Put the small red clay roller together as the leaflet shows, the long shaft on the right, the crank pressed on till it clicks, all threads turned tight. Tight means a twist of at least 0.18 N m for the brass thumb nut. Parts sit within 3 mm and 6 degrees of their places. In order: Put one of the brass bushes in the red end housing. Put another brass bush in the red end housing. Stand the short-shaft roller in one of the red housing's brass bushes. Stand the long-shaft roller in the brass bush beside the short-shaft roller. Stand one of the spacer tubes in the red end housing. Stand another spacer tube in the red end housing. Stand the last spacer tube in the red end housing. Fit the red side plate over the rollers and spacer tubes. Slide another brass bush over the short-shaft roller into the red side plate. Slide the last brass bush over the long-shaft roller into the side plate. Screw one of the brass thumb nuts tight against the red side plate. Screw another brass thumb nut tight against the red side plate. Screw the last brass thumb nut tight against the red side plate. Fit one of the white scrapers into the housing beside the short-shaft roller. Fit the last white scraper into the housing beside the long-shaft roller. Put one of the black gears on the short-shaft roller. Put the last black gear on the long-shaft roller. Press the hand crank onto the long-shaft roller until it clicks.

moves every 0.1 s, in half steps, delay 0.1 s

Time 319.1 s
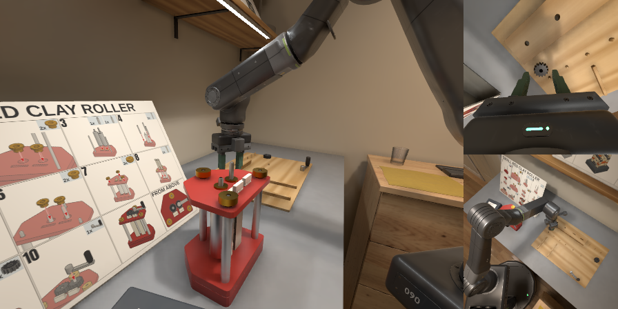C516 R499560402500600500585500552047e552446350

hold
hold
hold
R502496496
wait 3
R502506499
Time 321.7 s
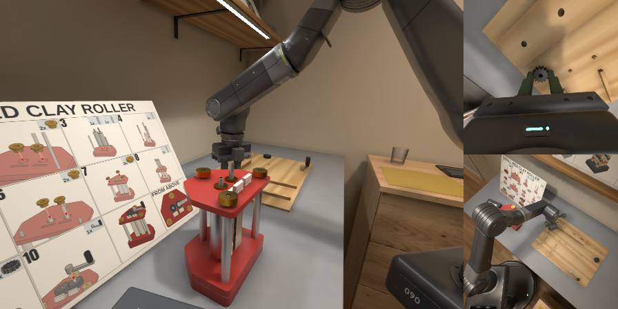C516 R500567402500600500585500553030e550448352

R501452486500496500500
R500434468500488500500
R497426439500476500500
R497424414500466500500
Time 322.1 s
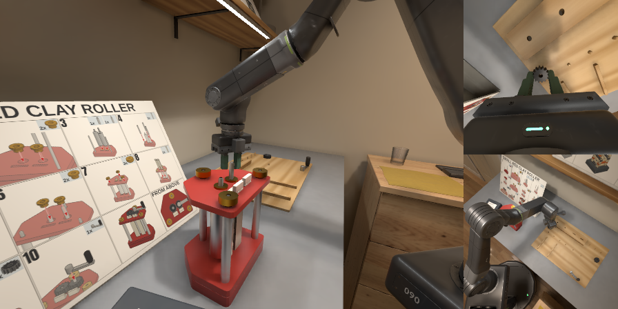C516 R499558399500600500583500556030e553444348

R495428399500460500500
R495432395500456500500
R495434392497456499500
R495434392497456499500
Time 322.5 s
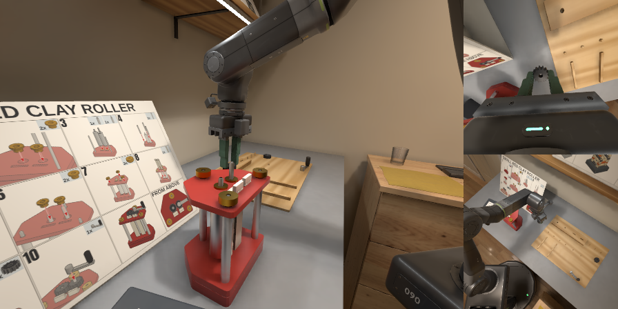C516 R498543379500600501563500577030e562433334

R494434390500456500500
R494436390500456500500
R494438390499454498500
R494440390497454499500
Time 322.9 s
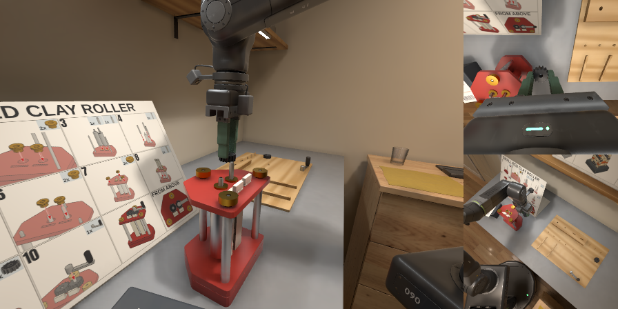C516 R497529356500600501535499594030e572427321

R494450393498456501500
R495466399500460500500
R497488419500468500500
R498508441498478501500
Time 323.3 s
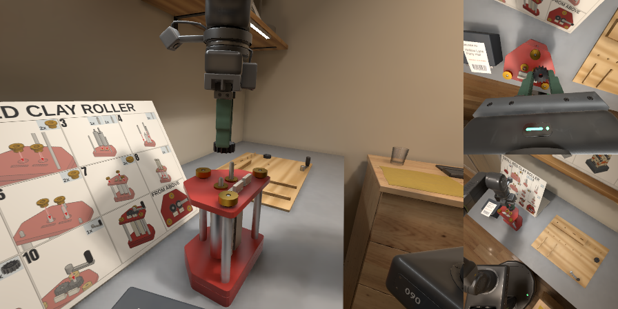C516 R496519333500600501503499600030e578424313

R500522468498488501500
R501528486499494498500
R501524495
R501516497
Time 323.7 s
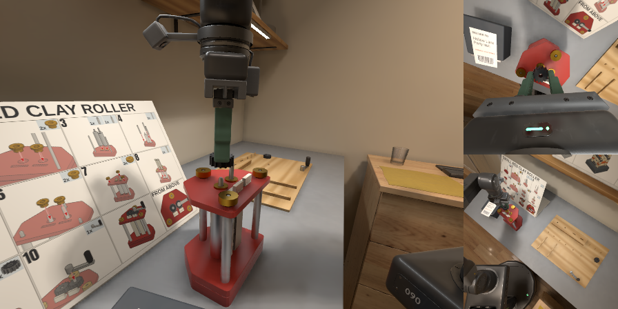C516 R495523324500600500492500600030e578424311

R502506499
hold
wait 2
R503500501
hold
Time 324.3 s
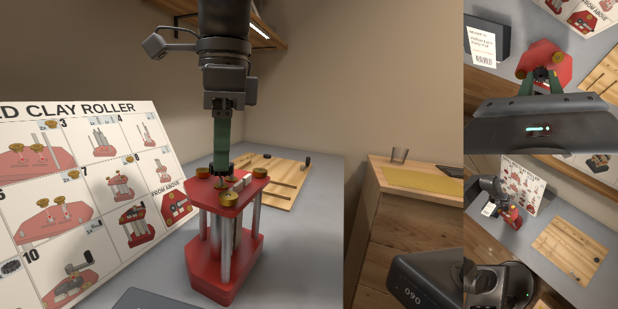C516 R495525324500600500491500600030e576424310

hold
R503498501
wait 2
R502500499499498503500
R502502499
R503506501
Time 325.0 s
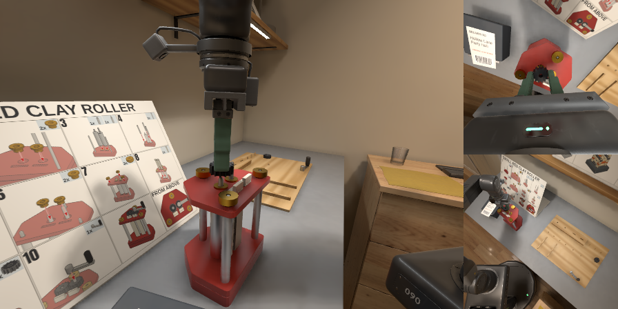C516 R495525324500600500491500600030e577424311

R503508501
R502510499
R502512499
R500512500
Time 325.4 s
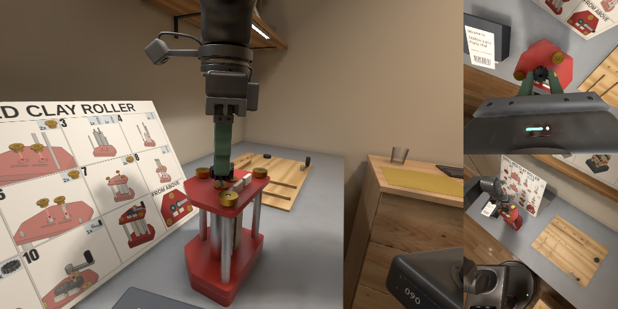C516 R495527324499600500491500600030e576424311

R501512502
hold
hold
hold
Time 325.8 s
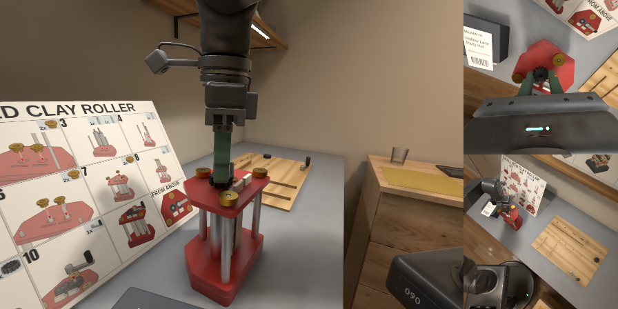C516 R495530325499600500490500600030e575425311

R502498499500500500510
R502500499500500500509
hold
hold
hold
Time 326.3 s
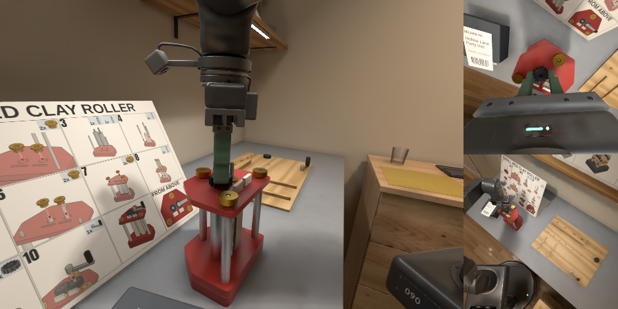C516 R495530325499600500490500600039e575425311

hold
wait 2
R502486499
R503472501
R507464512500502500500
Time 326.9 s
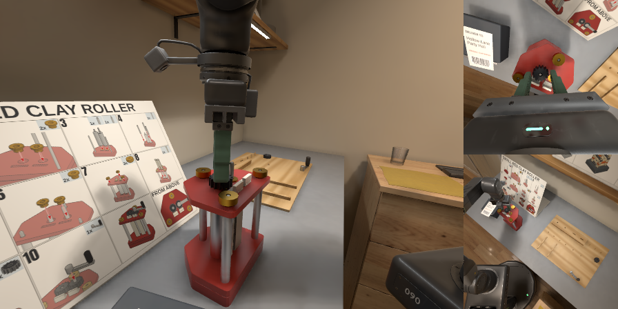C516 R495528324499600500490500600039e575425311

R509466527500504500500
R513476555500508500500
R518490580500512500500
R526502605500516500500
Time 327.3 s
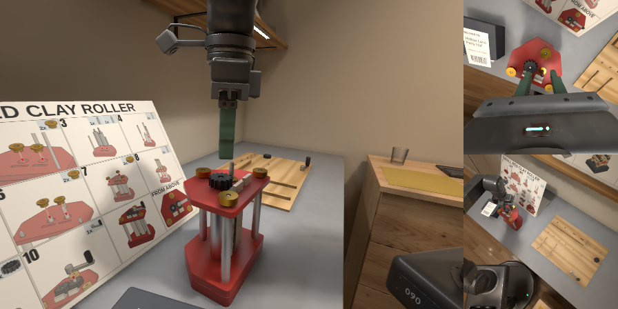C516 R497522333499600500495500600039e578424313

R531512621502520499500
R532520627502520499500
R532524627501520502508
R534526626501522502500
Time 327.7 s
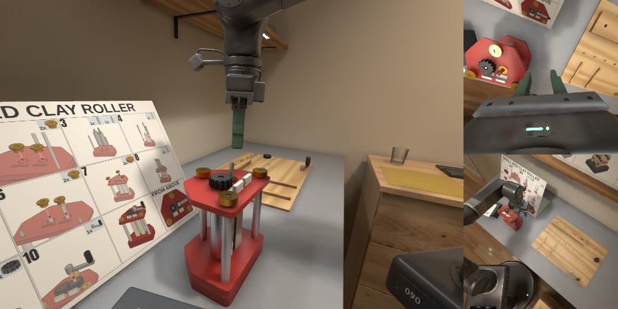C516 R503525359500600499509501600039e577424321

R536526627502522499500
R536526627502520499500
R535526628502520499500
R535524625502520499500
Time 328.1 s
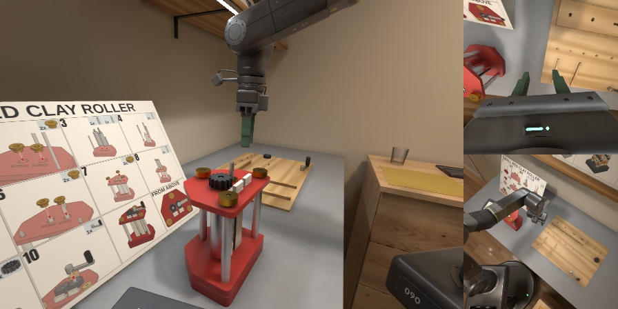C516 R510531386499600499524501597047e573428332

R537524624503520501500
R538524626503520501500
R540524625502520499500
R540524625502520499500
